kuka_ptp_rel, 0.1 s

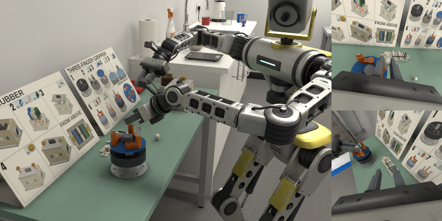R joints 109 88 -108 127 -110 38 26, 472 -286 205, 75 33 -57, 40 -92 0, 30. L joints 76 18 -78 80 -109 40 7, 590 -82 164, 47 -68 -56, -82 -57 0, 18. Torso joints 369. Base. Camera 908 828 603, -40 -83 -39, -90 43 1

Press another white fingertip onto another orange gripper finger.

R: PTP_REL {A1 -0.02, A2 -0.06, A3 -0.01, A4 -0.08, A5 0.03, A6 -0.03, A7 -0.02}
L: PTP_REL {A1 -0.12, A2 -0.06, A3 -0.05, A4 -0.15, A5 0.00, A6 -0.12, A7 -0.12}
L: GRIP(0.0)
